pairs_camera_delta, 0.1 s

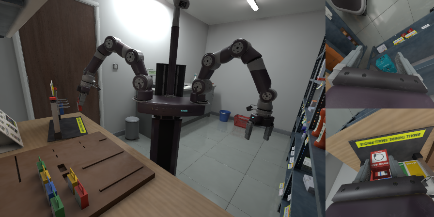R -583 -40 1033, -32 94 6, 59 25 -76, 51. L 495 151 769, -7 96 28, 100 5 7, 94. Base. Camera 438, 7 -96 -28

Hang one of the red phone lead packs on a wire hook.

R: position x=-50 y=-7 z=+22 rotation rx=-0.7 ry=+0.6 rz=+1.7 grip=-6 | L: position x=+0 y=+0 z=+0 rotation rx=+0.0 ry=+0.0 rz=-0.1 | base forward=+0 left=+0 turn_left=+0.0
